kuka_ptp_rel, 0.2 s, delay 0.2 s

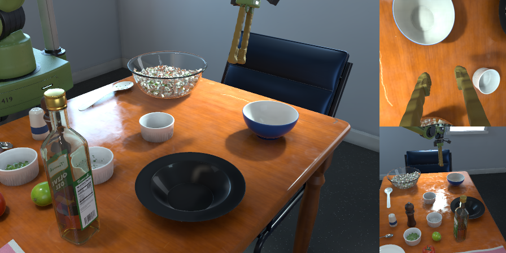R joints -29 35 118 -16 96 22, 748 310 192, 3 -30 -95, 10 -95 30, 40. Torso joints 174. Camera 1268 -532 523, -55 68 -49, 77 63 0

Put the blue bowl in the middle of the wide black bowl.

PTP_REL {A1 -0.86, A2 5.77, A3 -1.43, A4 -1.70, A5 0.86, A6 -0.25}
